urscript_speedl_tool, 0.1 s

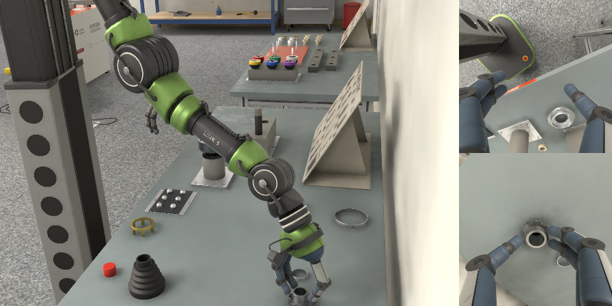R 110 668 808, 0 100 0, -72 0 69, 36, tips 0 -27 145, 12 26 146, -12 26 146. L -237 605 1592, 0 100 0, 72 0 70, 87, tips 0 53 145, 12 -51 147, -12 -51 147. Base. Camera 706, -2 41 91, 100 5 0

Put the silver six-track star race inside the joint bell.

speedl(in_tool([0.000, 0.000, 0.000, 0.00, 0.00, 0.00]), a=5) # right
rq_move(198) # right
set_thumb([0.000, 0.023, 0.000]) # right
set_index([0.000, -0.018, 0.000]) # right
set_middle([0.000, -0.018, 0.000]) # right
speedl(in_tool([0.000, 0.000, 0.000, 0.00, 0.00, 0.00]), a=5) # left
rq_move(78) # left
set_thumb([0.000, 0.000, 0.000]) # left
set_index([0.000, 0.000, 0.000]) # left
set_middle([0.000, 0.000, 0.000]) # left
set_base([0.000, 0.000, 0.00])
